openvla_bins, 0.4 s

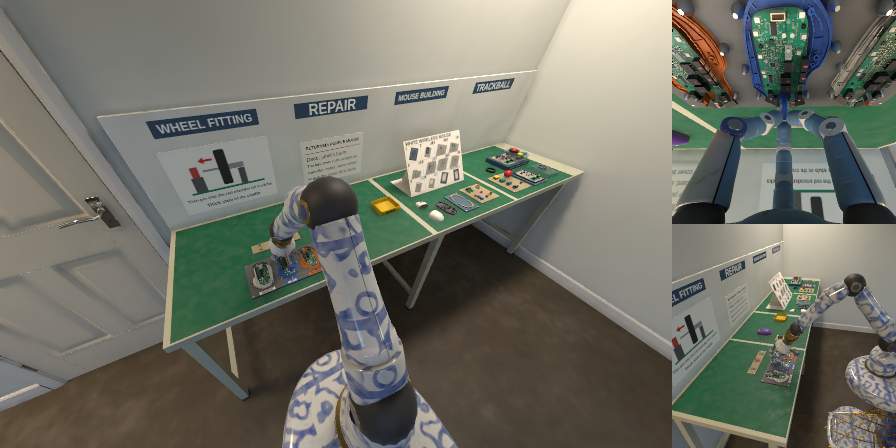R -212 108 883, -22 36 91, -97 -20 -15, 4, tips 0 -11 146, 9 6 146, -7 4 144. Base. Camera 1563, 0 -76 -66

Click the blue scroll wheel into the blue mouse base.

129 128 130 126 127 134 2 128 127 128 130 128 129 127 129 129 128 128 128
